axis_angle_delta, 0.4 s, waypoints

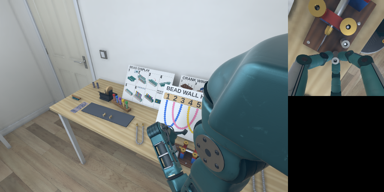R 352 -178 55, -13 -19 -97, -39 91 -12, 13, tips 0 -16 152, 11 7 152, -13 8 152. Base. Camera 39 221 738, 67 -50 -56, -61 -79 -3

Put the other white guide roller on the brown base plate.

position: 0.0 0.0 0.0; gripper: 1.9; thumb: 0.0 -0.4 0.0; index: 0.2 0.1 0.0; middle: -0.2 0.1 0.0
base: 0.0 0.0 0.0
